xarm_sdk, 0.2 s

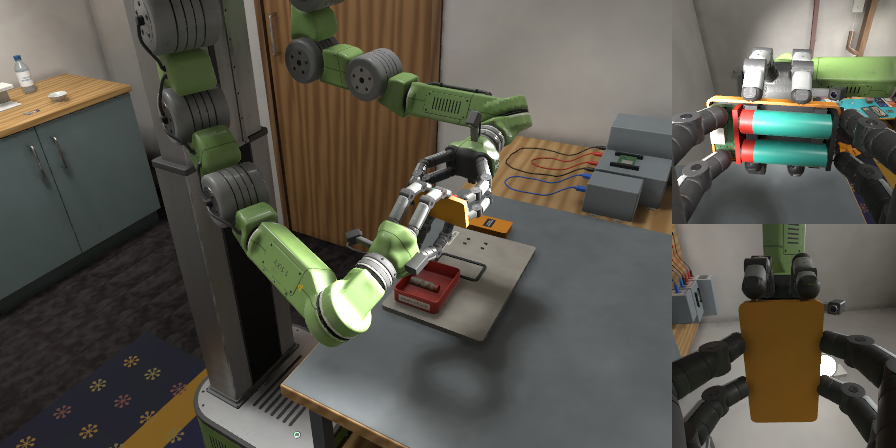R 507 -92 309, 16 96 24, -4 -24 97, 47, tips 19 -32 145, 18 31 145, -18 31 145, -18 -33 145. L 503 -70 313, -10 -97 -24, -99 10 0, 79, tips 18 47 147, 18 -48 146, -18 -48 146, -18 48 147. Base. Camera 809 -791 750, -50 69 -53, 83 55 -6
right.set_servo_cartesian([507.4, -91.6, 308.7, 75.9, 0.3, 170.7])
right.set_gripper_position(319)
right.move_thumb(18.7, -32.4, 144.6)
right.move_index(18.4, 30.8, 144.6)
right.move_middle(-18.4, 30.6, 144.6)
right.move_ring(-18.4, -32.6, 144.8)
left.set_servo_cartesian([503.0, -69.9, 312.7, -178.9, -76.0, -96.9])
left.set_gripper_position(534)
left.move_thumb(18.1, 47.0, 146.7)
left.move_index(18.4, -48.3, 146.5)
left.move_middle(-18.4, -48.3, 146.5)
left.move_ring(-18.4, 47.9, 146.8)
base.move(0.0, 0.0, 0.0)

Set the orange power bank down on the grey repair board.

right.set_servo_cartesian([507.6, -90.5, 309.4, 75.8, 0.4, 171.0])
right.set_gripper_position(214)
right.move_thumb(18.5, 15.7, 118.9)
right.move_index(18.4, -30.1, 102.4)
right.move_middle(-18.4, -30.5, 102.5)
right.move_ring(-19.4, 29.7, 101.9)
left.set_servo_cartesian([502.3, -71.1, 312.4, -178.3, -76.0, -97.9])
left.set_gripper_position(498)
left.move_thumb(18.1, 48.6, 146.7)
left.move_index(18.4, -41.0, 146.4)
left.move_middle(-18.4, -41.7, 146.3)
left.move_ring(-18.4, 47.0, 146.7)
base.move(-0.1, 0.0, 0.0)
